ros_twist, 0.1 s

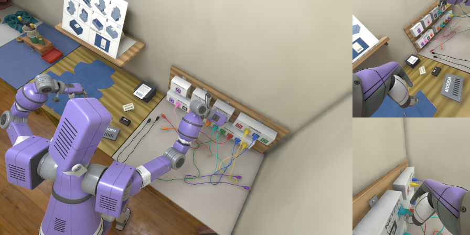R 609 -571 265, 54 -26 -80, -37 -93 5, 17, tips 15 25 124, 15 69 125, 6 44 74, -10 40 66. L 459 219 263, 0 -1 -100, -82 57 0, 15, tips 15 -25 124, 15 -68 125, 6 -43 75, -10 -40 67. Base. Camera -61 -382 1251, 51 5 -86, 27 -96 10

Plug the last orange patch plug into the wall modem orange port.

right_twist: {linear: {x: -0.045, y: 0.074, z: 0.063}, angular: {x: 0.01, y: -0.02, z: 0.65}}
right_gripper: {position: 0.016}
right_thumb: {thumb_x: 0.000, thumb_y: 0.000, thumb_z: 0.000}
right_index: {index_x: 0.000, index_y: 0.000, index_z: 0.000}
right_middle: {middle_x: 0.000, middle_y: 0.000, middle_z: 0.000}
right_ring: {ring_x: 0.000, ring_y: 0.000, ring_z: 0.000}
left_twist: {linear: {x: 0.000, y: 0.000, z: 0.000}, angular: {x: 0.00, y: 0.00, z: 0.00}}
left_gripper: {position: 0.016}
left_thumb: {thumb_x: 0.000, thumb_y: 0.000, thumb_z: 0.000}
left_index: {index_x: 0.000, index_y: 0.000, index_z: 0.000}
left_middle: {middle_x: 0.000, middle_y: 0.000, middle_z: 0.000}
left_ring: {ring_x: 0.000, ring_y: 0.000, ring_z: 0.000}
cmd_vel: {linear: {x: 0.000, y: 0.000}, angular: {z: 0.00}}
